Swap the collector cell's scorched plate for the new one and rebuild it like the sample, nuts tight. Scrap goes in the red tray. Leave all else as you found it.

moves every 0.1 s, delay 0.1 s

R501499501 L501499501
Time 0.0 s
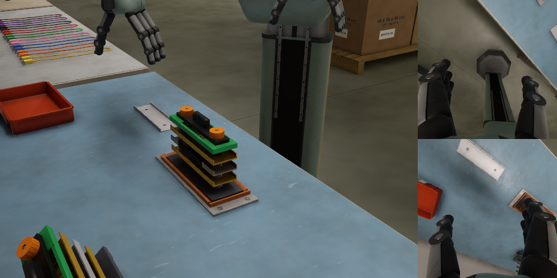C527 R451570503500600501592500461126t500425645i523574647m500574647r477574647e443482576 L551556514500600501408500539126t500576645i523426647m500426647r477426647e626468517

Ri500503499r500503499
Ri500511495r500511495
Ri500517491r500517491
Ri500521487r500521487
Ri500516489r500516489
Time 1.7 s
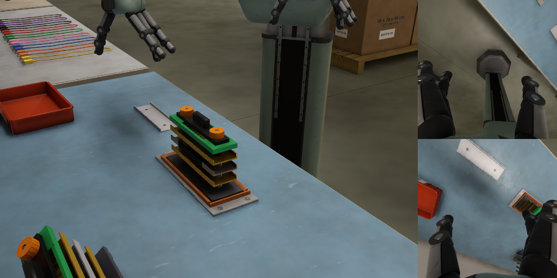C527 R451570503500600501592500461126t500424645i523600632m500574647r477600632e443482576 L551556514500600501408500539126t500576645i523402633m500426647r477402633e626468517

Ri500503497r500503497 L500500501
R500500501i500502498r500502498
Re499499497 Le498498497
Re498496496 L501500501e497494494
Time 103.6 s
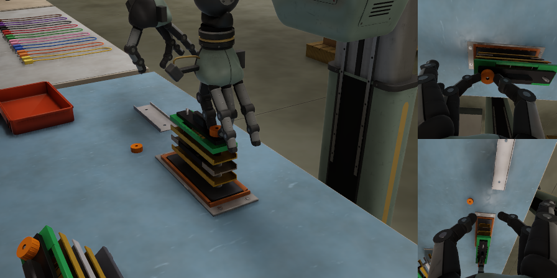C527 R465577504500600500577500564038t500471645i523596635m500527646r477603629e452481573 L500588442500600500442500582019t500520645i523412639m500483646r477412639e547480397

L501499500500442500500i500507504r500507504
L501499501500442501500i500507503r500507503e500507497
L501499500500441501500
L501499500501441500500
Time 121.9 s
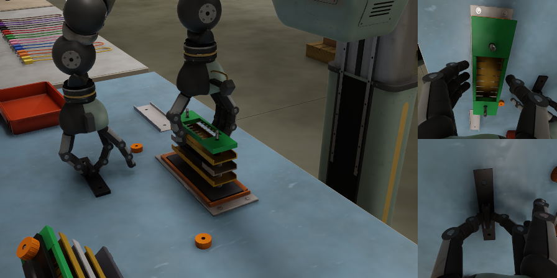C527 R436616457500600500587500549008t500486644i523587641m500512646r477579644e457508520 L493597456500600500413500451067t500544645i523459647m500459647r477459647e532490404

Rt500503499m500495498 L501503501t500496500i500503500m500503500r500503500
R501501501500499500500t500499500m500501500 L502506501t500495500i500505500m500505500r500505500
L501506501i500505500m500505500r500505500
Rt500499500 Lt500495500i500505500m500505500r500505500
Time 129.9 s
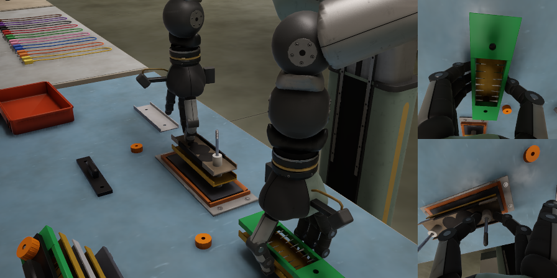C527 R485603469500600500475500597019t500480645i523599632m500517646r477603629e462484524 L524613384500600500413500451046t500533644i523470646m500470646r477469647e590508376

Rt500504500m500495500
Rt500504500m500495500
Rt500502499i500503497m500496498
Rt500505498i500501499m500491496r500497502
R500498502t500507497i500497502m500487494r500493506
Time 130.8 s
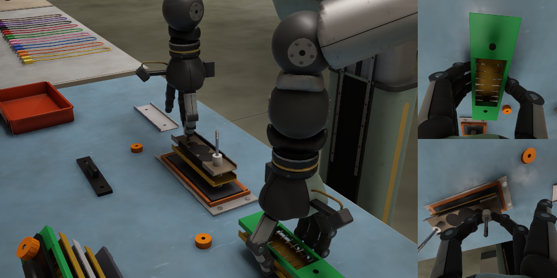C527 R485598469500600500475500597012t500483644i523592638m500513646r477596635e462481526 L524613384500600500413500451046t500533644i523470646m500470646r477469647e590508376

R501464501e508478511
R501465502500501500500e509478511
R505468505500506500500
R511473508500513500500
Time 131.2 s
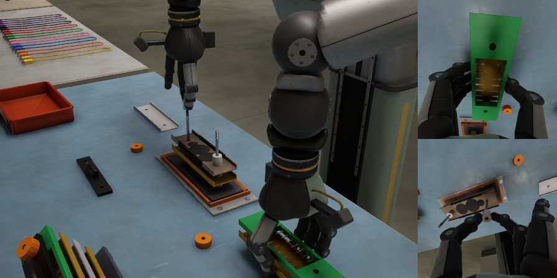C527 R485583469500600500475500597012t500483644i523589640m500513646r477587641e465472531 L524613384500600500413500451046t500533644i523470646m500470646r477469647e590508376

R521484515500525499500
R531495523500537499500
R537502527500544500500i500501500e496505501
R537506526500545500500e498505496
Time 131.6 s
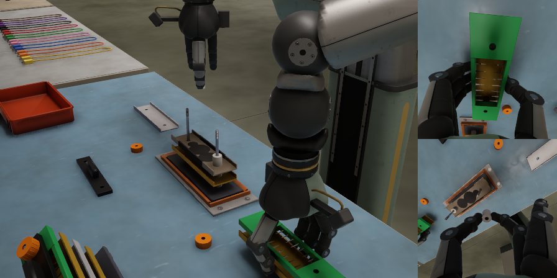C527 R494576475500600500512500599012t500483644i523588641m500513646r477586642e464469536 L524613384500600500413500451046t500533644i523470646m500470646r477469647e590508376

R531519521500538499500e496513488
R521533515500526499500i500498501
R511545509501514499500
R504552504i500496502
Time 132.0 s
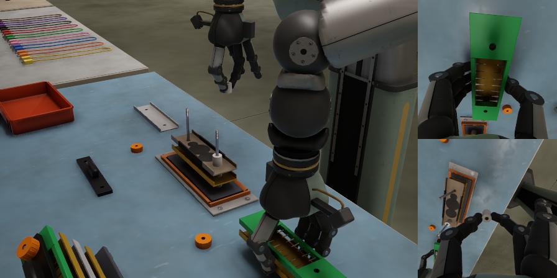C527 R507584484499600500562501579012t500483644i523588640m500513646r477586642e463474531 L524613384499600500413499451046t500533644i523470646m500470646r477469647e590508376

R500553501
R500552501i500497502e497537480
R501543502i500497502 L501498502
R501531502
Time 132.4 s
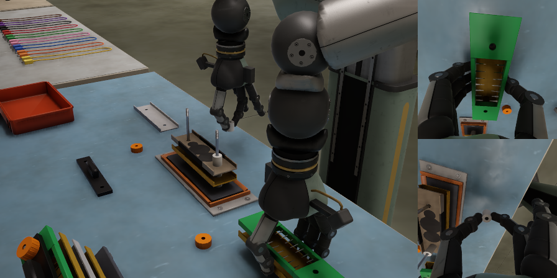C527 R508607484500600501565499576012t500483644i523584643m500513646r477586642e461491521 L524613384500600500413500451046t500533644i523470646m500470646r477469647e590508376

R500520502i500499500
R500511501
R500505501
Ri500498501
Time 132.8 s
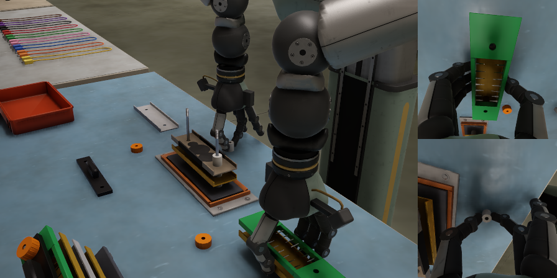C527 R508617484500600501565499576012t500483644i523582644m500513646r477586642e460499518 L524613384499600500413500451046t500533644i523470646m500470646r477469647e590508376

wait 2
Rt500504499m500493498r500502499
Rt500501500i500501499m500499500r500501500
Rt500499500i500502499m500501500
hold
Rt500499500m500501500
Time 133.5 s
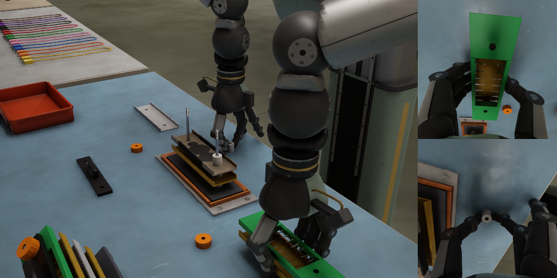C527 R508618484500600500565500576014t500482645i523581644m500514646r477586642e460500518 L524613384500600500413500451046t500533644i523470646m500470646r477469647e590508376

Rt500499500
Rt500495500i500501499m500505500r500502499
R501497501t500490500i500510494m500511500r500509494
R501489501t500492500i500514492m500509500
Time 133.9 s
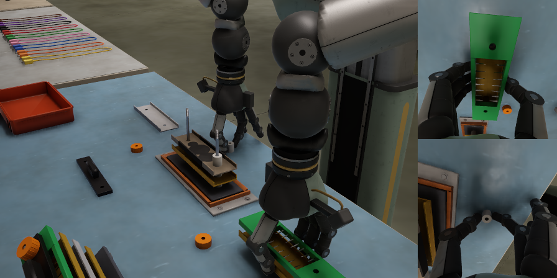C527 R508618484500600500565500576020t500480645i523582643m500517646r477586642e460500518 L524613384500600500413500451046t500533644i523470646m500470646r477469647e590508376

R500478501t500496500i500513491m500505500r500511491
R500464502i500511491r500506495
R501454502i500508493e503464515
R501449500500501500500r500505496
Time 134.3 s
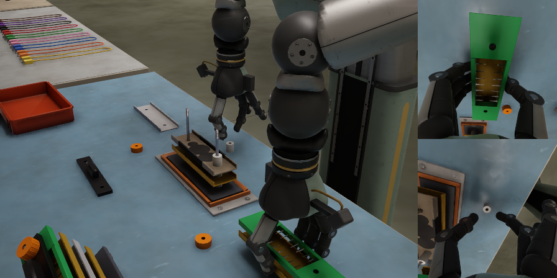C527 R508606484500600500565500576032t500474645i523598633m500524646r477594637e460493521 L524613384500600500413500451046t500533644i523470646m500470646r477469647e590508376

R500449497500505500500i500503498r500505496
R497452488500515500500i500502499
R496460478500526500500r500504497
R494474467500539500500r500504497e509492492
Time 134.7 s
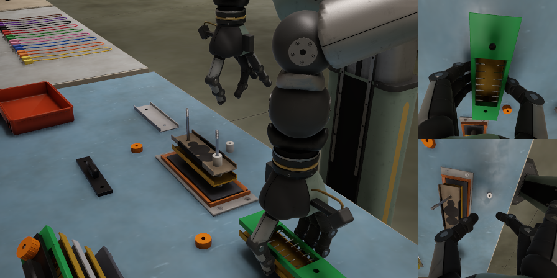C527 R507585480500600500576500565032t500474645i523603629m500524646r477596635e462478528 L524613384500600500413500451046t500533644i523470646m500470646r477469647e590508376

R492487459500548499500r500504497e510502481
R492495455500552499500r500504496
R492498456500552500500
R492499457500551500500r500503497
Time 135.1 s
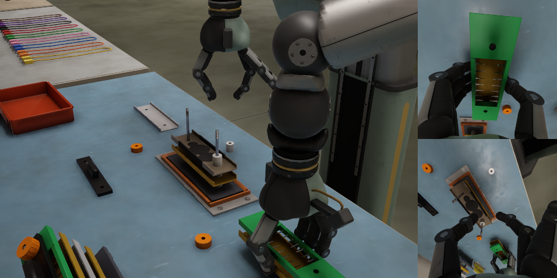C527 R504580462500600500600500499032t500474645i523603629m500524646r477600631e466478522 L524613384500600500413500451046t500533644i523470646m500470646r477469647e590508376

R492499459499550500500
R494504467499541500500
R496511477499529500500e510515481
R497525487500517500500e506518485
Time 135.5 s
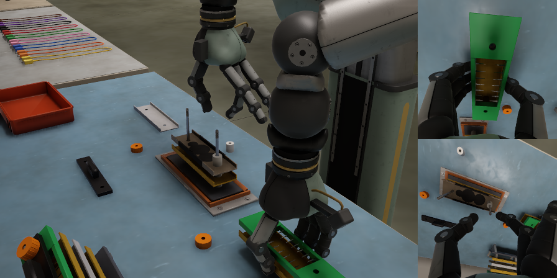C527 R500581445500600501577500437032t500474645i523603629m500524646r477602629e471485511 L524613384500600500413500451046t500533644i523470646m500470646r477469647e590508376

R499535496499507500500
R500533501499502501500
R501524502
R501511501
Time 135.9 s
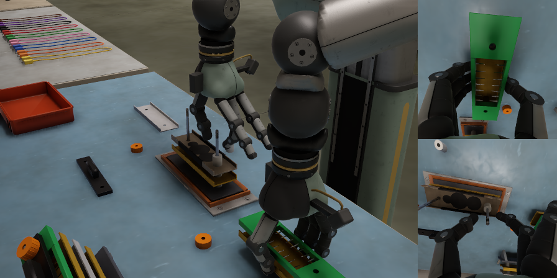C527 R500594443500600500570501428032t500474645i523603629m500524646r477602629e472494506 L524613384500600500413500451046t500533644i523470646m500470646r477469647e590508376

hold
hold
R500499502
R500501502t500501500m500499500
R500508502t500504500m500495500
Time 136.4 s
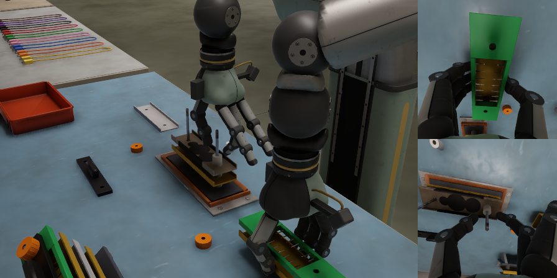C527 R500596442500600500570500429032t500474645i523603629m500524646r477602629e472496505 L524613384499600500413500451046t500533644i523470646m500470646r477469647e590508376

R500515501
R501514501t500504500m500495500
R501509502t500504500m500495500
Rt500504500m500495500
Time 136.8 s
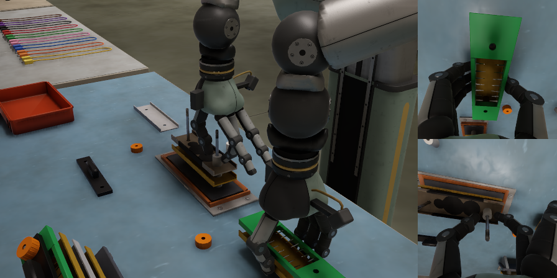C527 R500602442500600500570500429024t500477645i523603629m500519646r477602629e472499504 L524613384500600500413500451046t500533644i523470646m500470646r477469647e590508376

Rt500504500m500495500
Rt500504500m500495500
Rt500504500m500495500
Rt500504500m500500499
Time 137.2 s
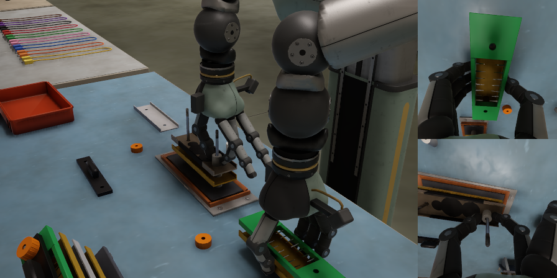C527 R500603443500600500570500429015t500481645i523603629m500514647r477602629e472500504 L524613384500600500413500451046t500533644i523470646m500470646r477469647e590508376

Rt500502499m500495498r500499501
Rt500505498i500497502m500490496r500496504 Lt500477494i500514497m500514497r500514497
R500498501t500507497i500493506m500485494r500494505
R501489501r500494505
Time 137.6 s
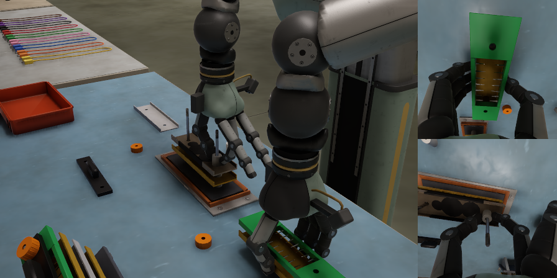C527 R500603443500600500570500429013t500483645i523602630m500514647r477602630e472500504 L524613384500600500413500451046t500533644i523470646m500470646r477470647e590508376

R501478502t500507497i500494505r500494505
R500469502i500494505m500487495r500494505
R500465502i500493505r500493505e503478505
R500463502e504476506
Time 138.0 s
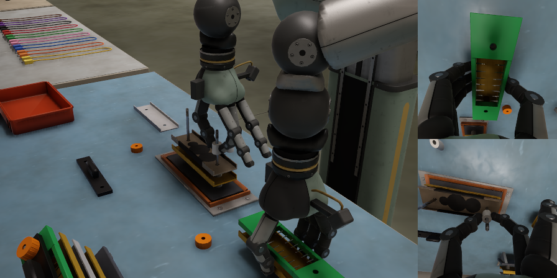C527 R500594442500600500570500429012t500483644i523594636m500513646r477595636e472495506 L524613384500600500413500451046t500534645i523470646m500470646r477470647e590508376

R501464502500499500500e507473506
R505467505500494500500r500496502e510470506
R511473510500486500500r500495503e508474507
R521484519500472500500e505481507
